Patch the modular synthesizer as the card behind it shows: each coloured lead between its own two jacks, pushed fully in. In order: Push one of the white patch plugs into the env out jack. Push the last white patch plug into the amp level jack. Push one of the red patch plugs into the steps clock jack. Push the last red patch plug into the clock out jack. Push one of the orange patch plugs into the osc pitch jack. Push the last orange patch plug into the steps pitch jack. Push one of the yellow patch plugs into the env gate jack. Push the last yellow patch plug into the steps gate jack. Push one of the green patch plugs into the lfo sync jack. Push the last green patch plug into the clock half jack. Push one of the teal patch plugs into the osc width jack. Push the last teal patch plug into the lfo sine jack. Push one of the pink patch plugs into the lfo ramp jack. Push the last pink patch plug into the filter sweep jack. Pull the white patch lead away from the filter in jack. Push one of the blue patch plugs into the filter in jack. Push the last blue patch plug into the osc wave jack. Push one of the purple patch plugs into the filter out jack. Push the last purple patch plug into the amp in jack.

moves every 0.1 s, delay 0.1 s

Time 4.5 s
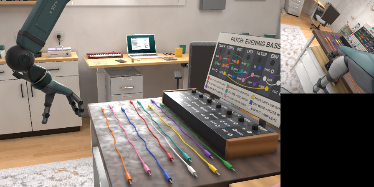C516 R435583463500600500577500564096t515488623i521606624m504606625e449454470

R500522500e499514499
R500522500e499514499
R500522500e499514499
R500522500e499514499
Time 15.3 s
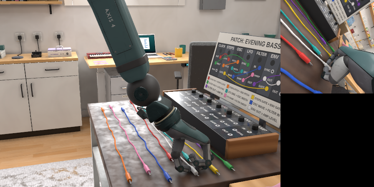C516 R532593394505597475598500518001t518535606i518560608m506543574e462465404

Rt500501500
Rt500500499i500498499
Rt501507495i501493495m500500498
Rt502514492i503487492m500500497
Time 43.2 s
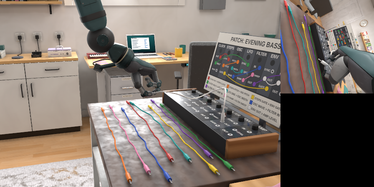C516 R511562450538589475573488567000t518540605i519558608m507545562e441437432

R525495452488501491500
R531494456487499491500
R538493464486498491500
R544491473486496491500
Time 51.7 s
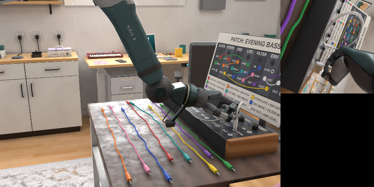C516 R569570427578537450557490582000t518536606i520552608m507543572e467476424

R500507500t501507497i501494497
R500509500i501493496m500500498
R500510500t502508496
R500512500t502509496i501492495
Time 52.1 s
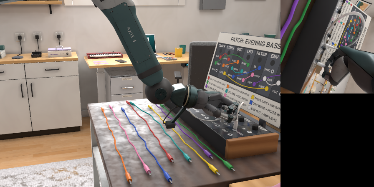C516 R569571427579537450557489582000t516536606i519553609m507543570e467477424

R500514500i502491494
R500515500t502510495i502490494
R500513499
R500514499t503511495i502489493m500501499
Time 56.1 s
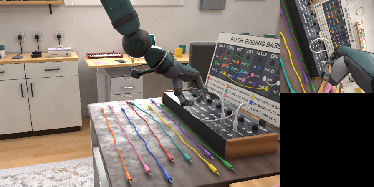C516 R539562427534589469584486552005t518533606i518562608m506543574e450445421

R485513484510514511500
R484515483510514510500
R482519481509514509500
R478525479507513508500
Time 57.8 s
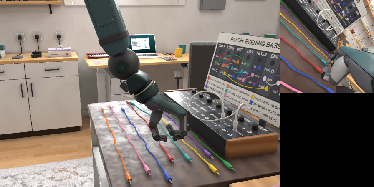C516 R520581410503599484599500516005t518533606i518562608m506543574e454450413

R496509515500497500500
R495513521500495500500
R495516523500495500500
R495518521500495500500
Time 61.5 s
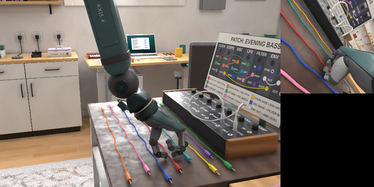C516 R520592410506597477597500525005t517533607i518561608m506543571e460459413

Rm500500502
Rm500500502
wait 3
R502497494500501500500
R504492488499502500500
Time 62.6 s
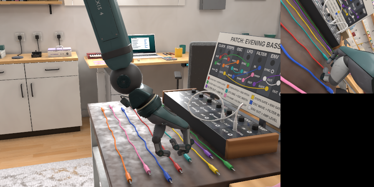C516 R522587403505597476598500522008t517531606i518564608m506543574e458456409

R504491485
R503494490
R502497494500501500500
R501499496
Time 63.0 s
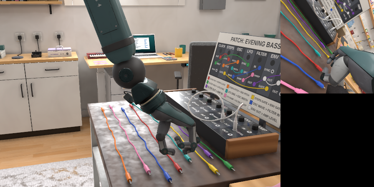C516 R524583397504597475598501519008t517531606i518564608m506543574e456454406

hold
hold
hold
R500506501
R499512502
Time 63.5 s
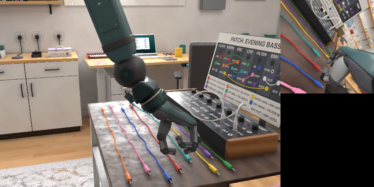C516 R525582396504597475598500518008t517531606i518564608m506543574e456453406

R499518503
R499521503500499499500
R499519502
R499514500
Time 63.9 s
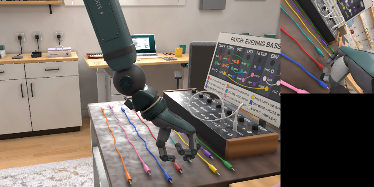C516 R524589397505597475598500519008t517531606i518564608m506543574e458458406

R500509500500500500500
R500506500
R500504500
hold
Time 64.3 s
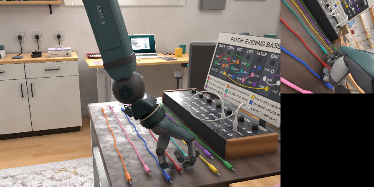C516 R524593397505597475598500519008t517531606i518564608m506543574e460461406

Rt500505500i500495500
hold
Ri501495500
Ri501495500
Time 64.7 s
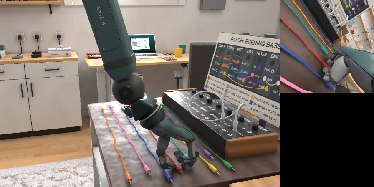C516 R524593397505597475598500519003t517534606i518561608m506543574e460461406

Ri501495500
Rt500498500i500498500
Rt501504497i501494497m500500499
Rt501512493i502488493m500500497
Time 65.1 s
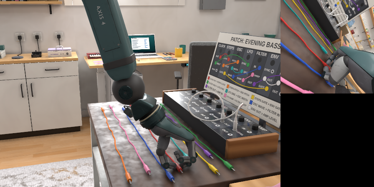C516 R524593397505597475598500519000t517535606i519557608m506543574e460461406

Rt502517490i503484490
R500502500m500500497
Ri502484490m500500497
Rt503516492m500500497
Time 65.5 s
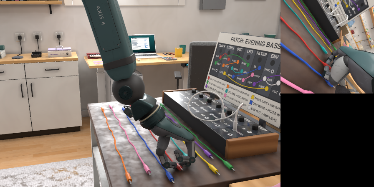C516 R524593397505597475598500519000t517537605i520555607m507543571e460461406

Rm500500497
Rm500500497
R501500499t502514492i503485490m500500497
R500493499501502499500t502513493i503487491m500500497
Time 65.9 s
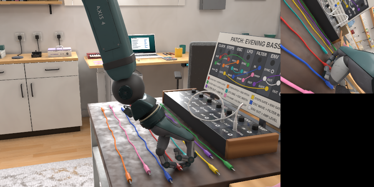C516 R524593397505597475598500519000t517537605i519555608m507543567e460461406

R501484501503504498500t502512494i502488492
R502474505505506496500t502507497i502492495m500501498
R503470512508508494500t501504499i500495497m500501498
R506470518510509492500
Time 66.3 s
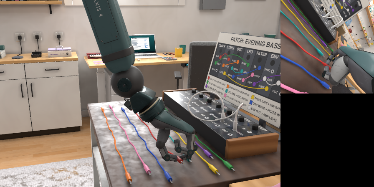C516 R524586398507597479599496514000t517537605i521555608m507544564e458456406

R507472523512510492500t501504498m500501499
R507473526514510492500
R508473528515510491500t501504498i501495497
R509475529515509491500
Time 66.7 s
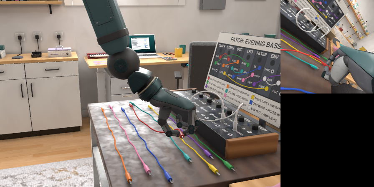C516 R527575406515599491599485500000t517536606i519556608m507545562e453448411

R509477531516508491500
R509480534517507492500
R511481537517506492500
R512485539517505493500t501505498
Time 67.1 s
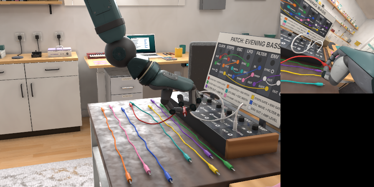C516 R531563421528595513595474481000t518536606i519556608m507545562e449444416

R512488542518505493500t501506497i501494496
R513490544519504493500t501507496i502493495
R514492547519503494500t501508496i502492495
R515494549519502495500t501509495i502491494
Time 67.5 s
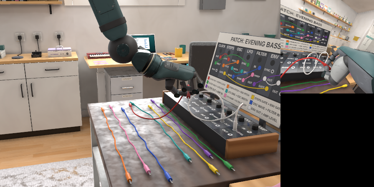C516 R537557438539585535590472468000t518536606i519556608m507545562e450445422

R515497550519501495500t501510495i501490494
R515499551520501495500
R516501552520500496500
R517502553520500497500
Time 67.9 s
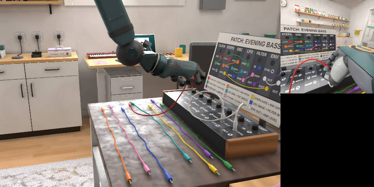C516 R543554459545570555588477458000t517536605i519555608m507545562e453450431

R516503553520499498500
R516504552520499498500
R516505551520499499500
R516507549520499499500
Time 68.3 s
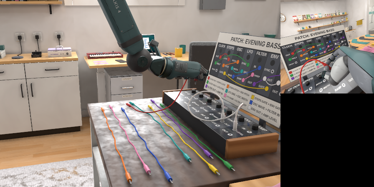C516 R550554482546550573588487454000t517536605i519555608m507545562e457461441

R514510545520499500500
R511519537520500500500
R509527526518500501500
R505532514512501501500
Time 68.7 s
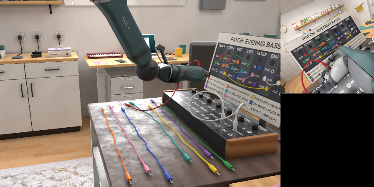C516 R555557502545527585588501453000t517536605i519555608m507545562e460475449

R502530505506500500500
R501522500t501509495
R501514499t501506497i501494497
R501507499500500500500t501504498i501496498
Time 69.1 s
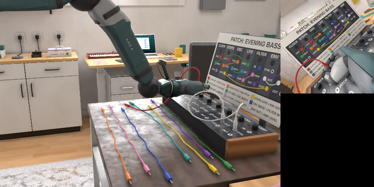C516 R557568506545517587588507453000t517536605i519555608m507545562e462489452

R500504499
hold
Rt500504498
hold
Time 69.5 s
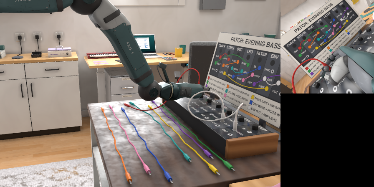C516 R557570505545517587588507453000t518536605i519556608m507545562e462491452

hold
Rt501505498i501495497
Rt501508496i501492495m500500501
hold
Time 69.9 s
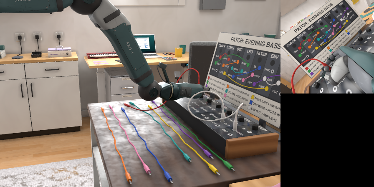C516 R557570505545517587588507453000t517536605i519556608m507545562e462491452

Rt501509496i501491495
Ri502491495
hold
hold
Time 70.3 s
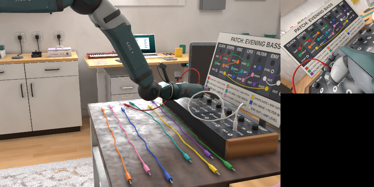C516 R557570505545517587588507453000t517536605i519556608m507545563e462491452

R500503501500500502500
R501506502500500505500
R501507502499500506500
R501507501499500506500
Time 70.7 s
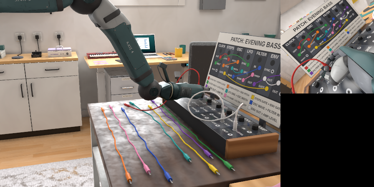C516 R557571506545519587588510453000t517537605i519556608m507545563e462490452

R500506501
R500506501
R500506500
R500505499
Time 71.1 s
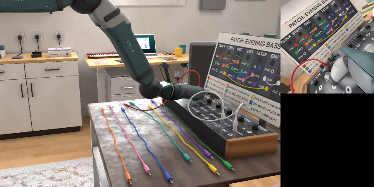C516 R557573506544522587587514453000t517537605i519556608m507545563e462490452

R500504499
R499504499t501510495i501490495m500500499
R499504498t501512493i501488493
R498504498499500500500t501514492i502487492
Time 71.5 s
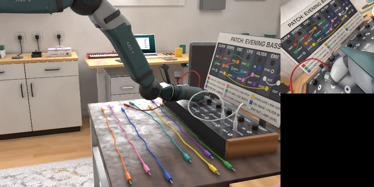C516 R557574506544522587587514453000t518537606i519555608m507545563e462491452

R497504497494499499500t502516491i503485490
R498503497490498498500t502518489i501484489
R497504496487497498500t503519488i503482487
R497503497487497497500
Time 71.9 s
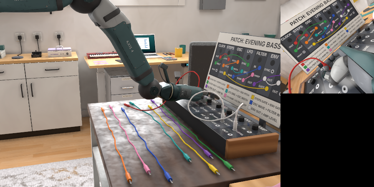C516 R556574505543527586588509453000t518536606i519555608m507545562e462490452

R497503497491498498500t502520487
R498503498495499499500
hold
hold
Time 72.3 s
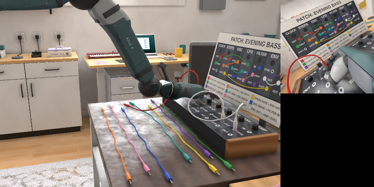C516 R555574505541537583590500456000t519536606i519555609m507545562e462487451

hold
hold
hold
R499502498
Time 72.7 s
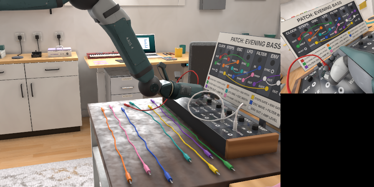C516 R555574505541537583590499456000t519536606i519555609m507545562e462487451

R499501498
R499499498
R499497499
R501496500t502517488i504483488
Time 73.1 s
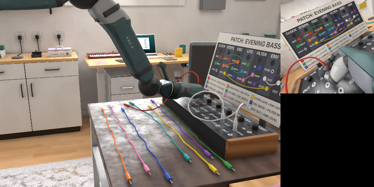C516 R555574504541537583590500456000t518537606i519555609m507545562e462487451

R501497501t501513491i503487491
R501498501t500509494i502491494m500501499
R500498500t500509495i502491495m500500499
hold
